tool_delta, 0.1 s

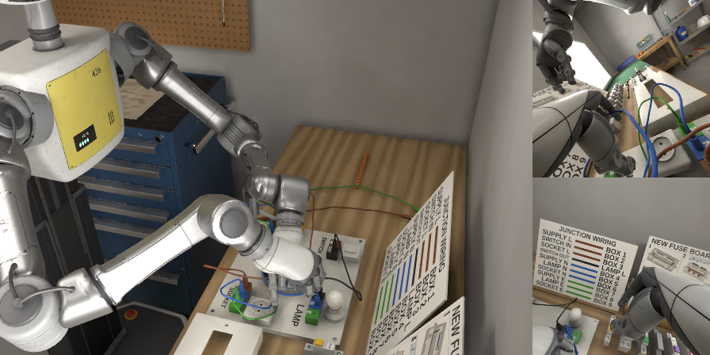R 50 737 737, 14 93 33, 92 0 -40, 14, tips 15 30 134, 16 72 136, 7 47 80, -11 43 71. L -1 880 846, -4 94 -34, 13 34 93, 46, tips 12 -8 133, 16 -94 135, 7 -47 81, -11 -43 71. Base. Camera 966, -2 56 83, 100 3 0

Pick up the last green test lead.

R500500500500500500501t500501500i500500500m500500500r500500500 L495497484500500500501t500500500i500500500m500500500r500500500
